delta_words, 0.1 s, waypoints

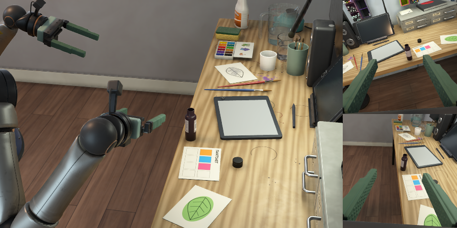R -74 599 1011, 29 34 89, 95 0 -31, 80. L -243 581 1376, 92 28 -26, -31 16 -94, 80. Camera 837, -1 51 86, 100 1 0

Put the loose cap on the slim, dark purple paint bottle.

R down 12 L down 11
